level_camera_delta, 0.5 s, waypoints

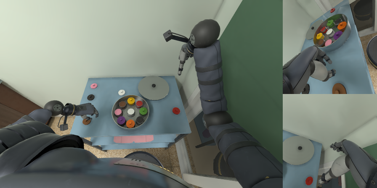R 194 347 417, 0 100 0, 27 0 96, 96, tips 15 -12 123, 21 106 124, 4 106 125, -13 107 122, -28 104 102. L -302 636 261, 0 100 0, -89 0 -45, 9, tips 15 -29 124, 15 -64 125, 6 -43 74, -10 -40 66, -21 -39 60. Base. Camera 719, 0 82 57, 100 0 0

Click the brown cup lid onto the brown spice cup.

R500500500 L423526507500495500501t500500500i500500500m500499501r500500500l500500500 B500500500
